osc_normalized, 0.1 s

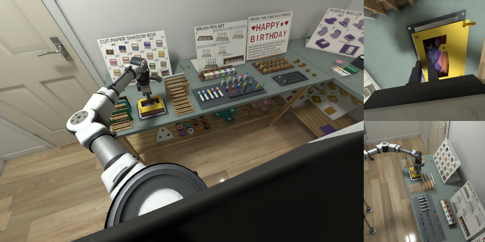R 853 -26 51, 1 -1 -100, -100 2 -1, 15. Base. Camera 238 -24 642, 54 -19 -82, -33 -94 0

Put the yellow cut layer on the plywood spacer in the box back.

[0.000, 0.000, 0.000, 0.000, 0.000, 0.000, 1.00, 0.000, 0.000, 0.000]
